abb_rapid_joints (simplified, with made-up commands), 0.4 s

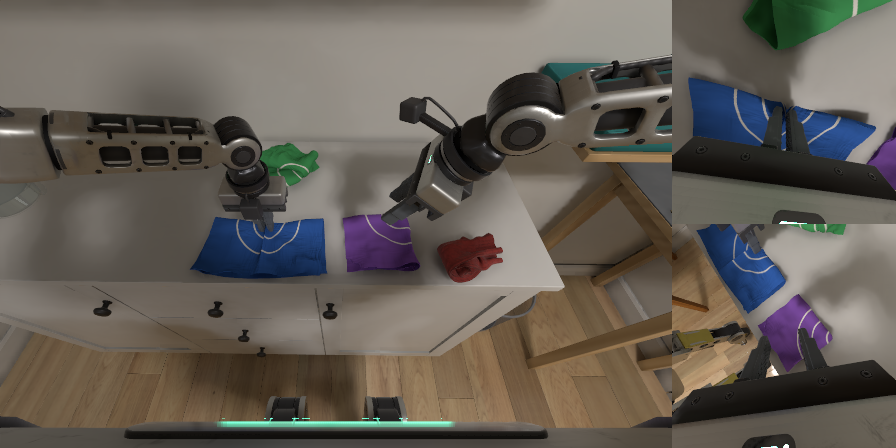R joints 106 49 -119 122 88 -42 3, 397 -95 941, 17 44 -88, 93 -37 0, 40. L joints 80 34 -106 92 80 -69 61, 449 147 814, 0 0 -100, 0 -100 0, 7. Torso joints 423. Base. Head 0 54. Camera 112 0 1286, 58 0 -81, 0 -100 0
T_ROB_R: MoveAbsJ [105.8,48.6,-119.3,122.2,88.2,-42.1,3.4], v10, fine, tool0;
T_ROB_R: g_MoveTo 39.9;
T_ROB_L: MoveAbsJ [80.3,34.1,-106.0,92.5,80.3,-68.9,61.4], v10, fine, tool0;
T_ROB_L: g_MoveTo 7.5;
Set_torso [423.2];
Set_base [0.0,0.0,0.0];
Set_head [0.0,54.3];

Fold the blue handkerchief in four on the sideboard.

T_ROB_R: MoveAbsJ [105.8,48.6,-119.3,122.1,88.3,-42.1,3.4], v10, fine, tool0;
T_ROB_L: MoveAbsJ [80.2,34.2,-106.1,92.4,80.1,-68.7,61.3], v10, fine, tool0;
T_ROB_L: g_MoveTo 2.6;
